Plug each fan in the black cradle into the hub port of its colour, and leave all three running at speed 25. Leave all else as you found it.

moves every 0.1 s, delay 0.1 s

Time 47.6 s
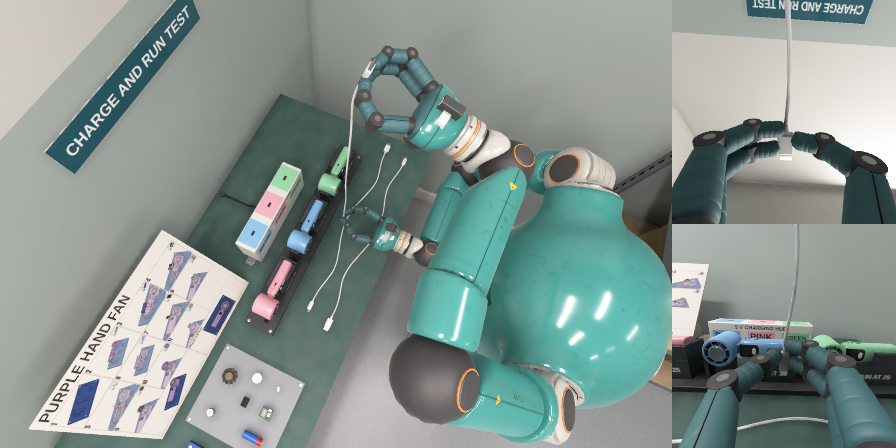C570 R510728340410497543544490589003t500489645i512509647m488510647e599735379 L510592337414471542456500410008t500516629i512493630m488489631e527606246

R504476523500501500500e501487521 L483508527
R505473540499502500500e510482531 L476512538
R506477553e520477539 L474513542
R503485560499501500500e526473542 L473514543
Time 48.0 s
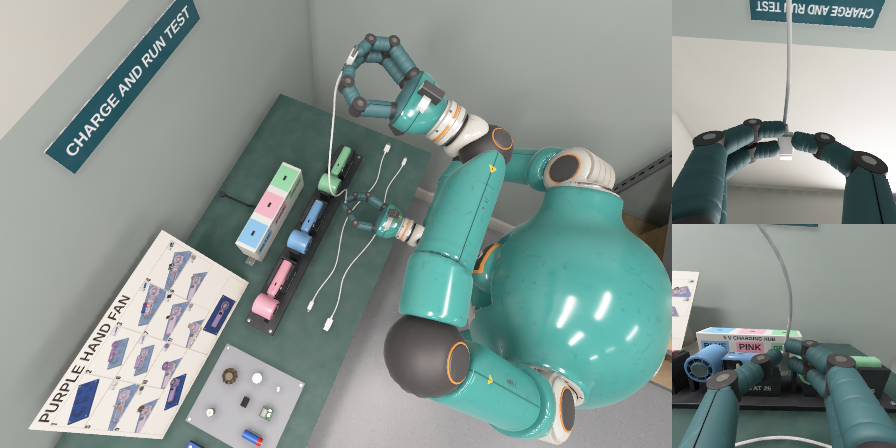C570 R511718353411497545545491589003t500489645i512509647m488510647e603727392 L501596350414471542456500410008t500516629i512493630m488489631e526611257

R497493560498502500500e526472537 L474514542
R488498548 L478511536
R481501532499501500500 L483508527
R485502516 L490506514
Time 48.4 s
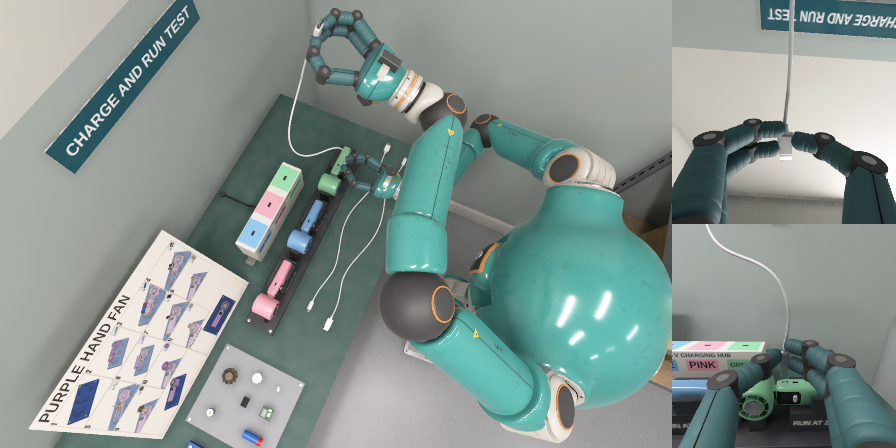C570 R509716376412498547547492588003t500490645i512509647m488510647e610718403 L491601367414470542456500410008t500516629i512493630m488489631e526618270

R493500506 L497501504
R498500502
hold
L500500500
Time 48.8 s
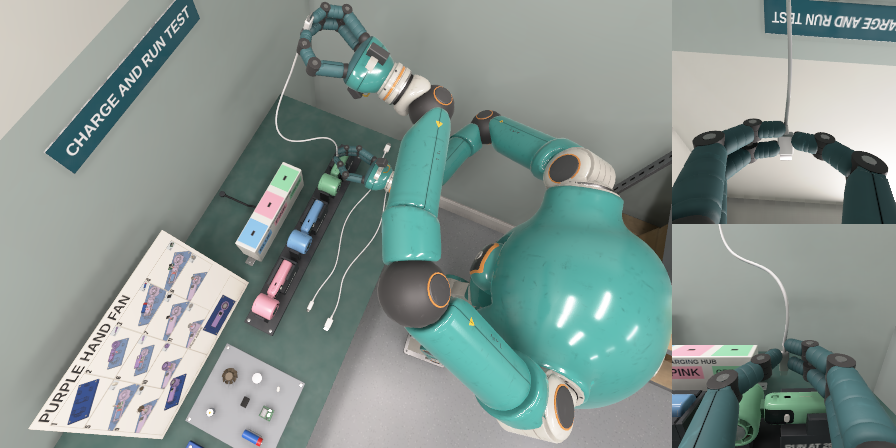C570 R505716379412498547547493588003t500490645i512509647m488510647e610717404 L489602369414470542456500410008t500516629i512493630m488489631e526619271

hold
hold
hold
hold
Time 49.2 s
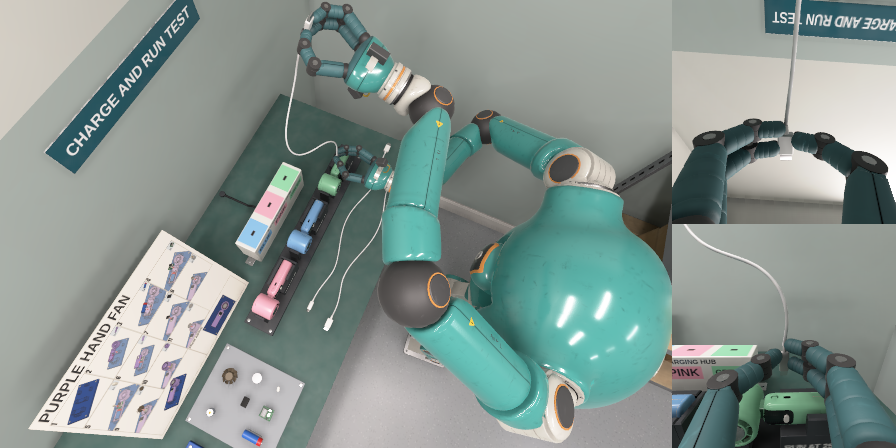C570 R505716379412498547547493588003t500490645i512509647m488510647e610717404 L489602369414470542456500410008t500516629i512493630m488489631e526619271

R501507501500500499500
R502513503501501498500
R501515503
R500514501
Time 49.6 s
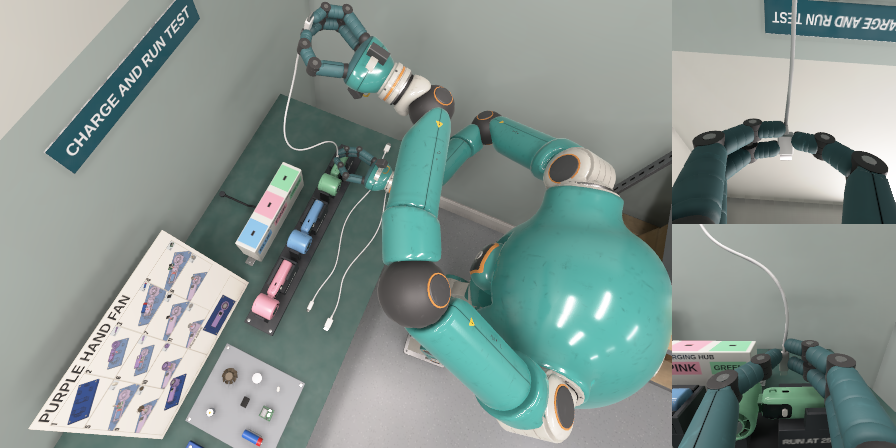C570 R506720380412499548548491587003t500490645i512509647m488510647e611718403 L489602369414470542456500410008t500516629i512493630m488489631e526619271

R501510500
hold
R500501500
hold
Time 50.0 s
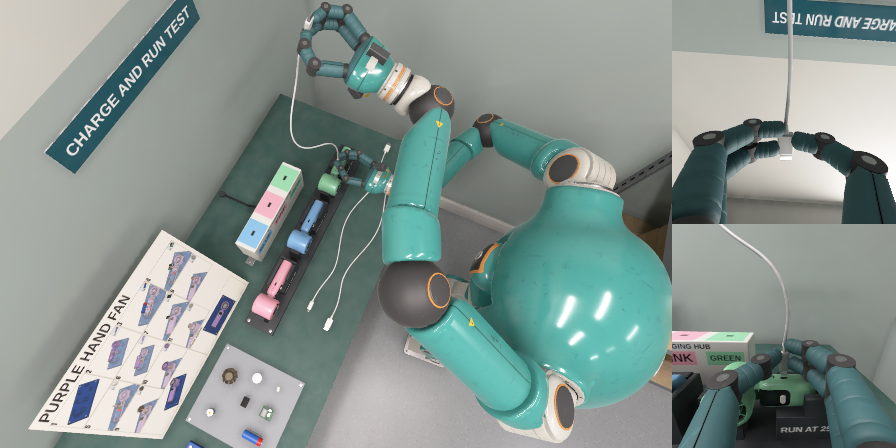C570 R506723380412499548548491587003t500490645i512509647m488510647e612720403 L489602369414470542456500410008t500516629i512493630m488489631e526619271

hold
hold
R500501501
R499503501500500501500
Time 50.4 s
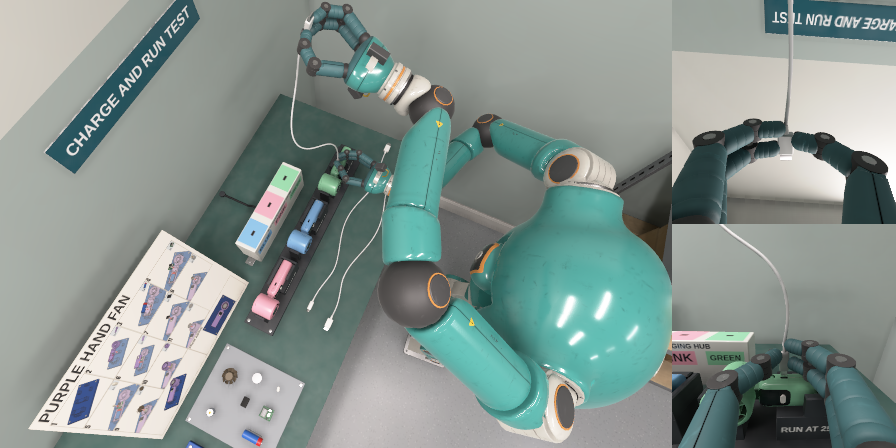C570 R506723380412499548548491587003t500490645i512509647m488510647e612720402 L489602369414470542456500410008t500516629i512493630m488489631e526619271

R499503501
R500503500
R500503500
R500504500
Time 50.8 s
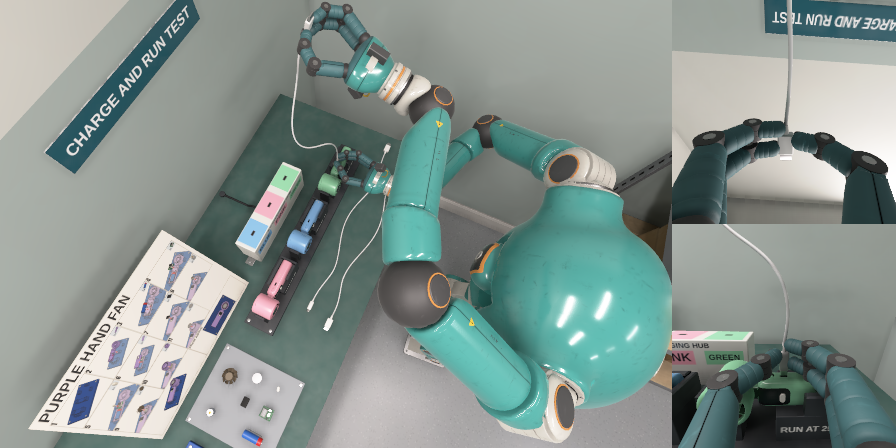C570 R506724380412498548548492587003t500490645i512509647m488510647e612720402 L489601369414470542456500410008t500516629i512493630m488489631e526619271

R500506500e499499501
R500507500
hold
hold
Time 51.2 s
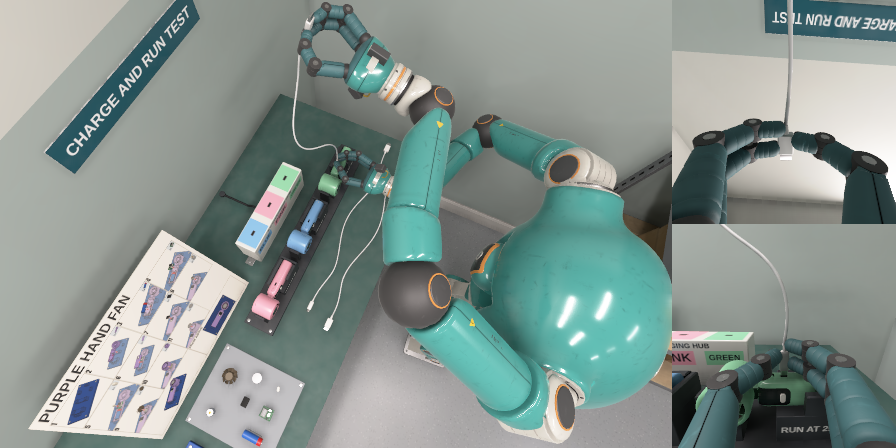C570 R506724380412497548548492587003t500490645i512509647m488510647e612720402 L489602369414470542456500410008t500516629i512493630m488489631e526619271

hold
R500501500
R501497500
R501496500
R502497499
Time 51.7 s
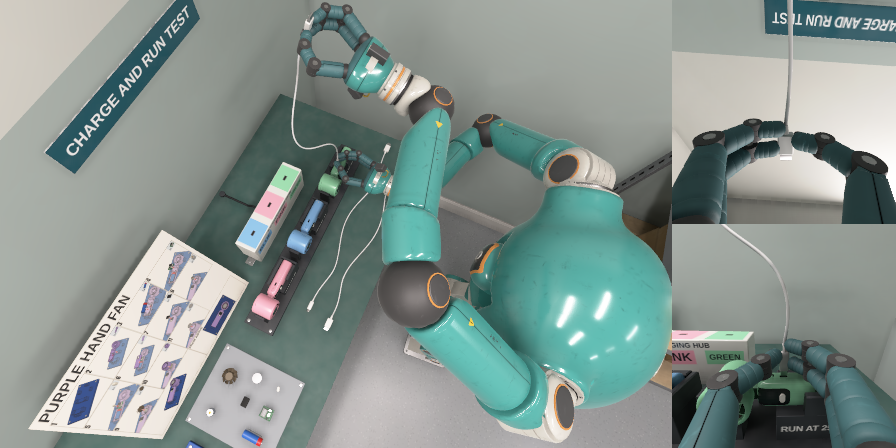C570 R506724380412499548548492587003t500490645i512509647m488510647e612719403 L489602369414470542456500410008t500516629i512493630m488489631e526619271

hold
R501501500
R500502500
R499503500
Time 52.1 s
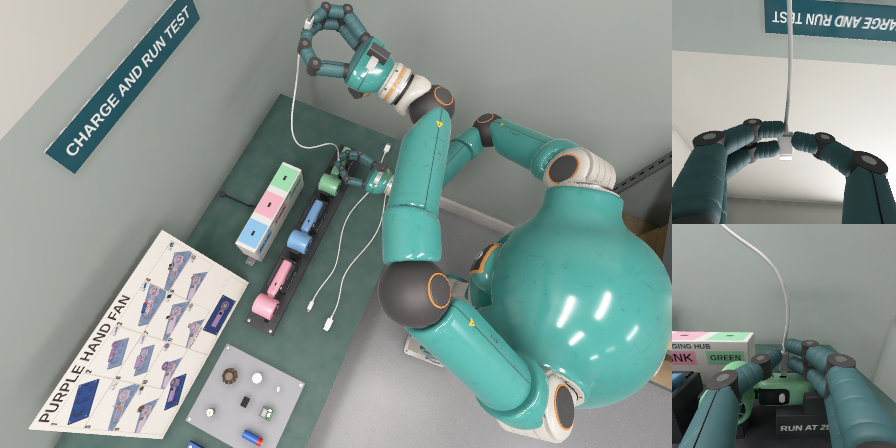C570 R506724380412499548548492587003t500490645i512509647m488510647e612720403 L489601369414470542456500410008t500516629i512493630m488489631e526619271

R499503500
R500504500
R500506501
R500507501
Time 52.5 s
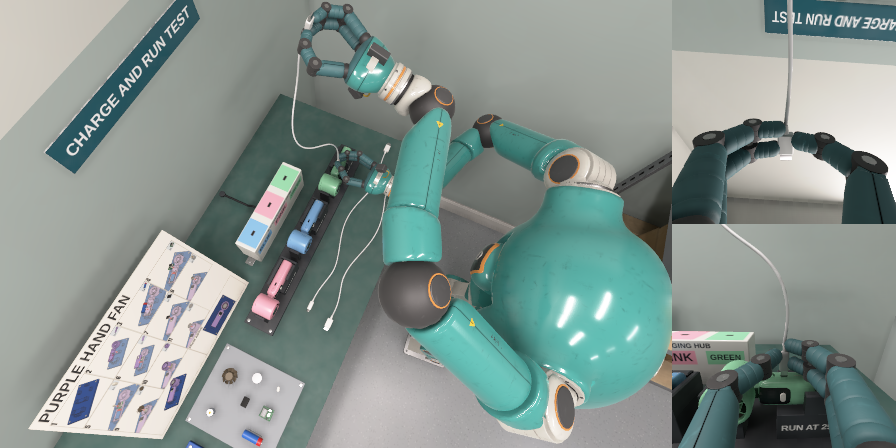C570 R506724380412498548548492587003t500490645i512509647m488510647e612720402 L489601369414470542456500410008t500516629i512493630m488489631e526619271

hold
hold
hold
R500507502
R500509502
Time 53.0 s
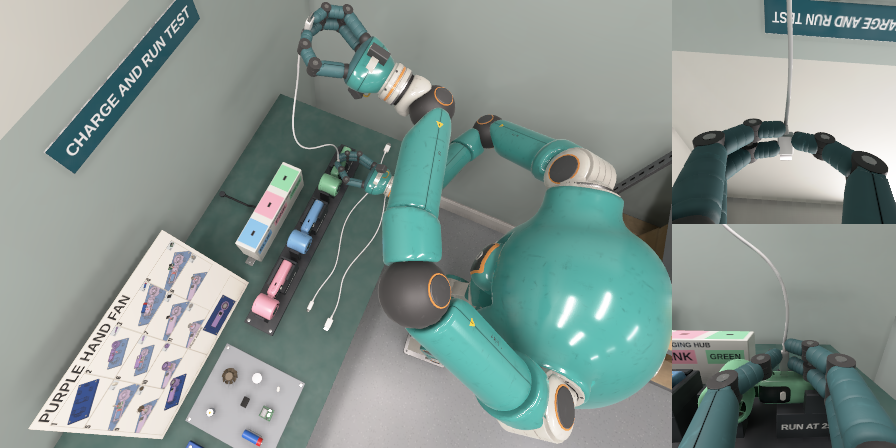C570 R506724380412498548548492587003t500490645i512509647m488510647e612720402 L489602369414470542456500410008t500516629i512493630m488489631e526619271

R500511502
R500513503
R500514503
R501515503
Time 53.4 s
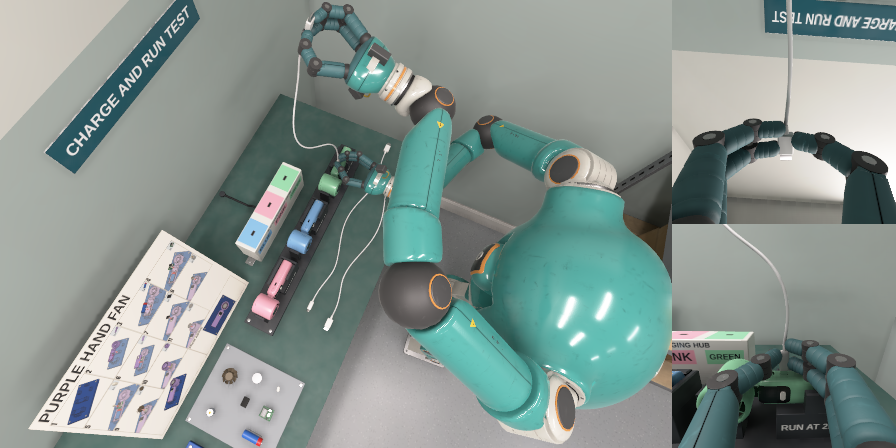C570 R506725380412497548548492587003t500489645i512509647m488510647e612721402 L490601368414470542456500410008t500516629i512493630m488489631e526619271

hold
hold
hold
hold
R500515503
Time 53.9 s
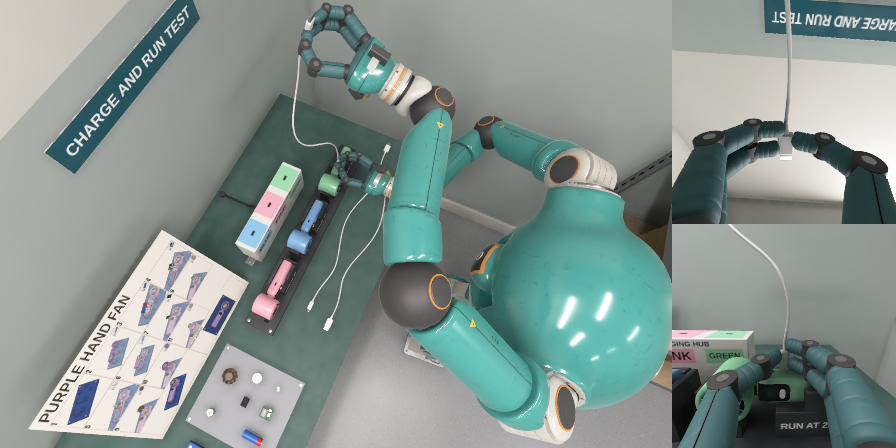C570 R506725380412496548548492588003t500489645i512509647m488510647e613721402 L490602368414470542456500410008t500516629i512493630m488489631e526619271

R500517503
R500517503
R499515504
hold
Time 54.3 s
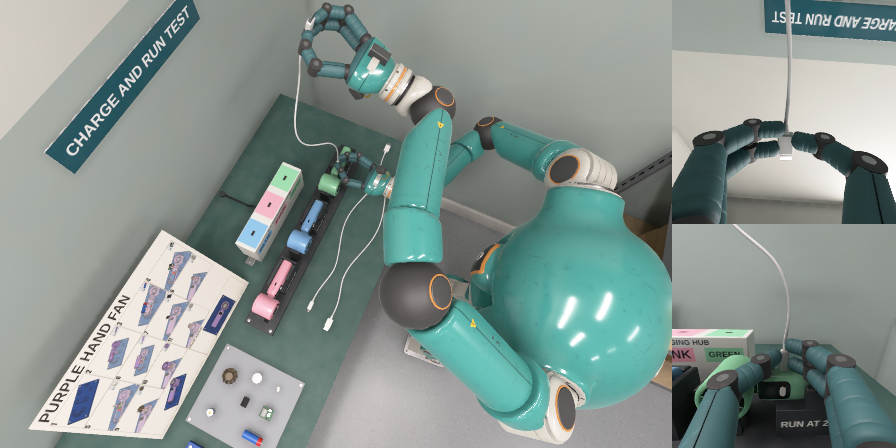C570 R506726380412496548548492588003t500489645i512509647m488510647e613721402 L490601368414470542456500410008t500516629i512493630m488489631e526619271

hold
R501514503
R503514502
hold
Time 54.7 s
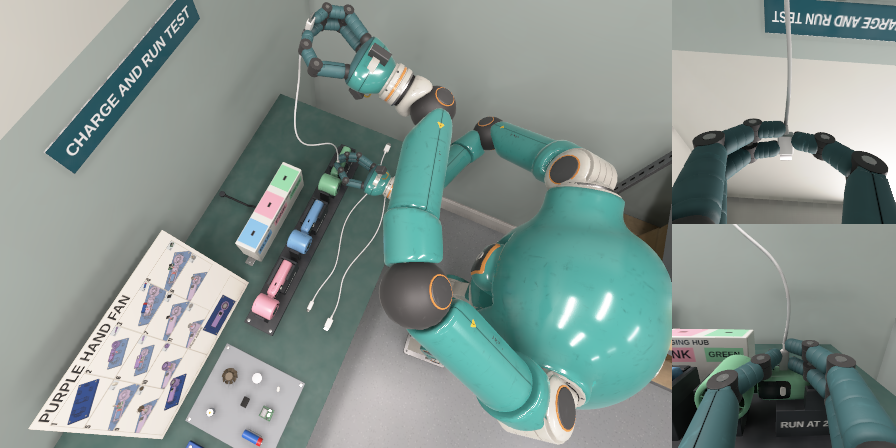C570 R506726380412496548548492588003t500489645i512509647m488510647e613721402 L490601368414470542456500410008t500516629i512493630m488489631e526619271

hold
R501514503
R500514503
hold
hold
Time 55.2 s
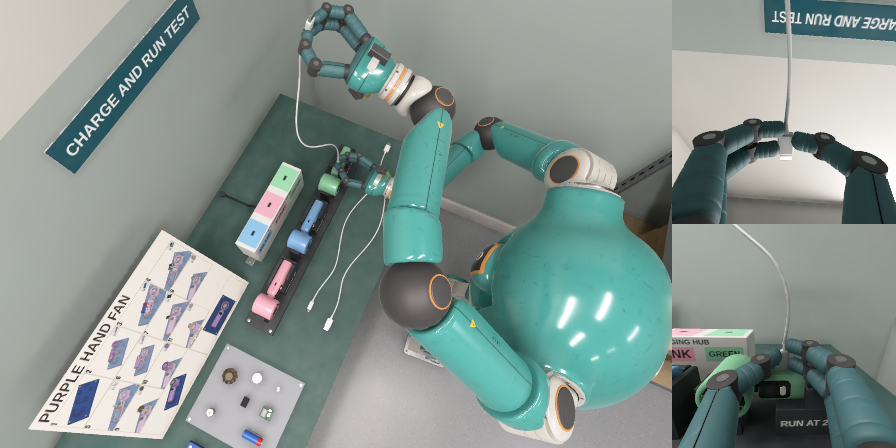C570 R506726380412496548548492588003t500489645i512509647m488510647e613721401 L490601368414470542456500410008t500516629i512493630m488489631e526619271

hold
hold
R500507501t500525485i500480489m500478489
R500502500t500511494i500492495m500491495
R500501500t500494499i500507499m500506499
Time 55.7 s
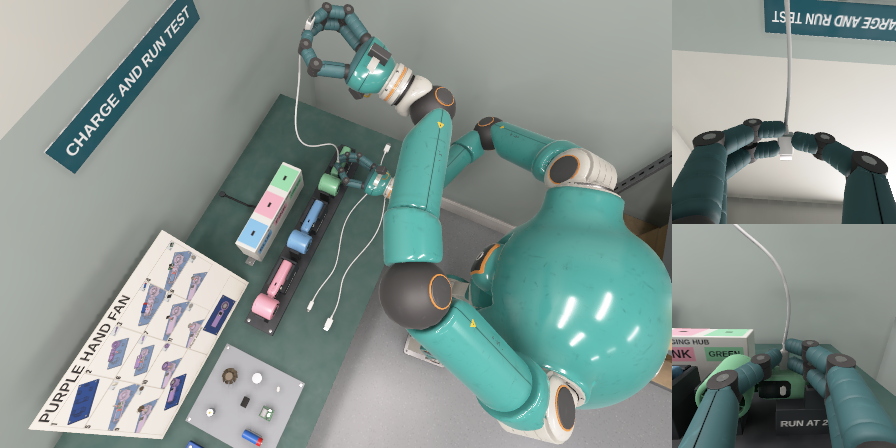C570 R506726380412497548548492587003t500489645i512509647m488510647e613721402 L490602369414470542456500410008t500516629i512493630m488489631e526619271

Rt500488500i500513500m500511499
Rt500487501i500514501m500512500
Ri500510500
R501499499t500497500i500503500m500504500
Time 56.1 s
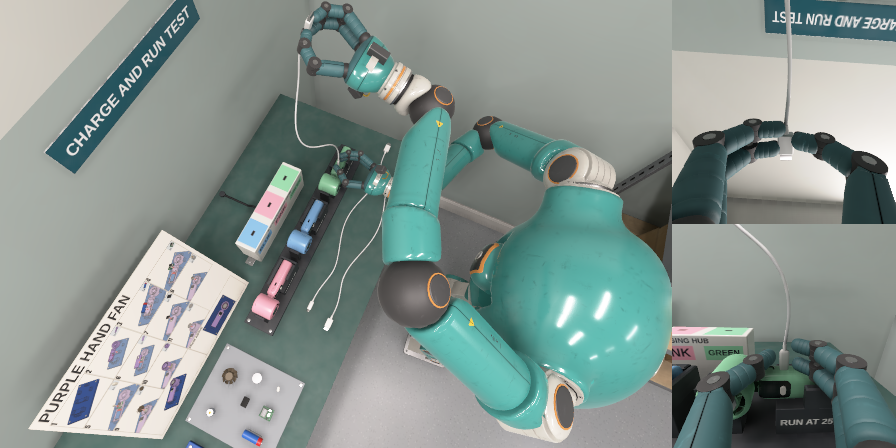C570 R506726380412498548548491587025t500478645i512520647m488520646e613721402 L489601369414470542456500410008t500516629i512493630m488489631e526619271

R502497498e499497502
R502498499t500501500m500499500
hold
R501501500
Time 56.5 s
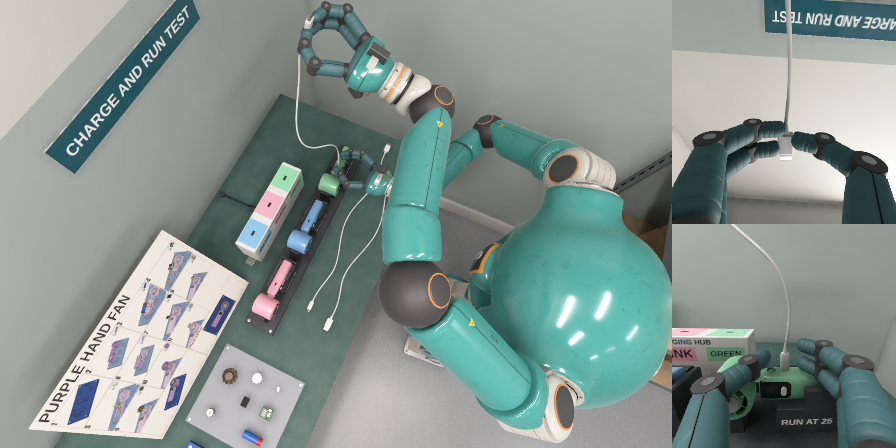C570 R507725380412499548548492587027t500477645i512522646m488522646e613720402 L489601369414470542456500410008t500516629i512493630m488489631e526619271

hold
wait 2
R505500497 L496509501505501495500
R511500494 L491518502512503489500
R517500492 L486527503518504483500
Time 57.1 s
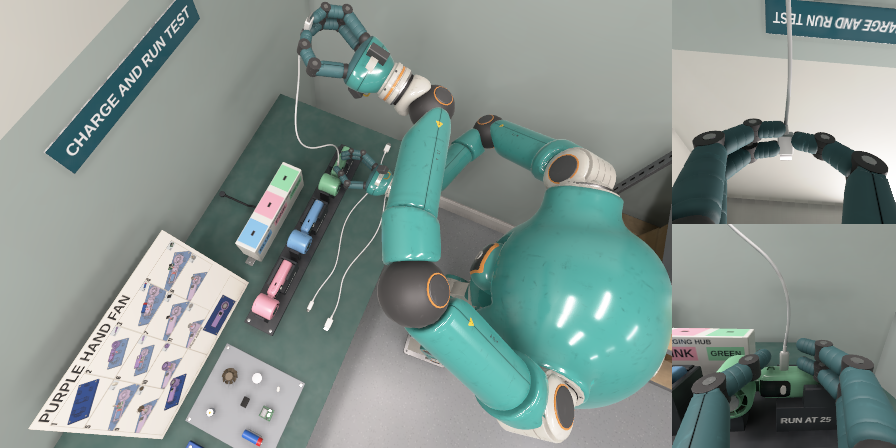C570 R509725379412499548548492587027t500477645i512522646m488522646e614721402 L488604369413472542455508411008t500516629i512493630m488489631e525622272

R520497492 L483531503522505480500e488522505
R522493496499499500500 L482535503524505478500e486526503
R524490502498497501500 L481537503526505476500e485528502
R528490514497496501500 L480537503526504476500
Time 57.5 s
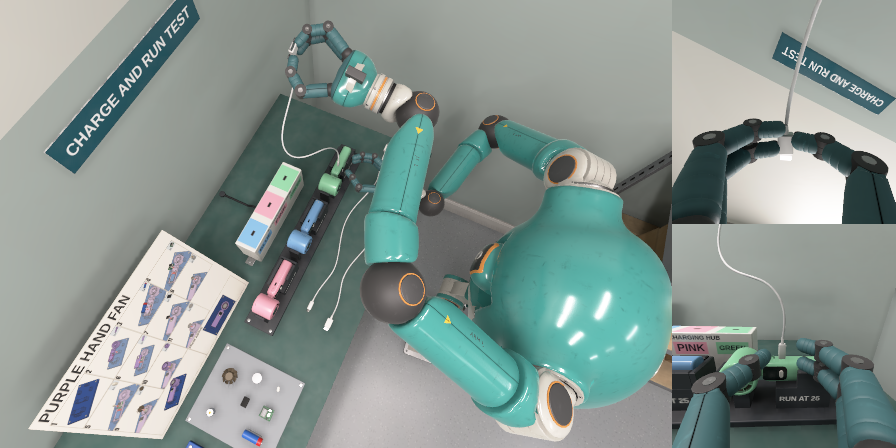C570 R518723376412499547547493588027t500477645i512522646m488522646e621719405 L481618370410486541458550424008t500516629i512493630m488489631e519633273

R532491524497494501500e541463526 L480537503526503477500
R531494532497494501500e545452526 L481537503527501477500
R526499535497494501500e542451520 L481538503527499476500
R520500530497495501500e533458513 L480538503527498476500
